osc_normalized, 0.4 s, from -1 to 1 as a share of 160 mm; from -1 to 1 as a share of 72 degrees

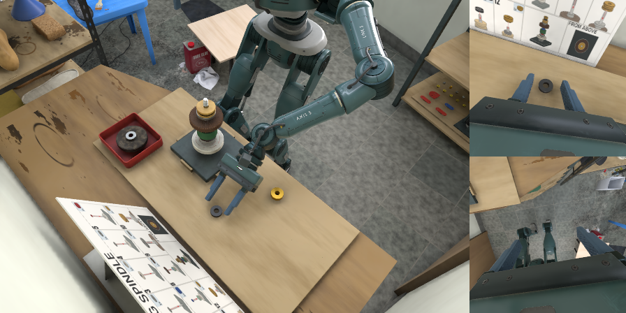R 368 -194 261, 0 0 -100, 0 -100 0, 110. L 682 317 44, 86 3 -51, 3 -100 0, 54. Base. Camera 975 597 857, -44 -35 -83, -66 75 3

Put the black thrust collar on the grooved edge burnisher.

[0.000, 0.000, 0.000, 0.000, 0.000, 0.000, -1.00, 0.049, 0.004, -0.083, 0.000, 0.000, 0.000, 0.25, 0.000, 0.000, 0.000]
